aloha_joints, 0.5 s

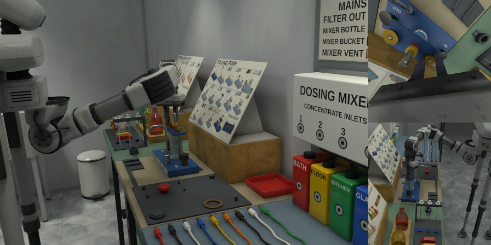R joints 25 110 -84 98 -69 92 27, 688 225 158, 0 0 -100, -73 68 0, 25. Torso joints 550. Base. Camera 315 -1135 485, 29 93 -23, 95 -31 -5
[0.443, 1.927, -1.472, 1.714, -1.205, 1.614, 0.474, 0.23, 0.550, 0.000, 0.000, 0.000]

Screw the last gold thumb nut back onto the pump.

[0.445, 1.929, -1.473, 1.714, -1.203, 1.613, 1.028, 0.00, 0.550, 0.000, 0.000, 0.000]
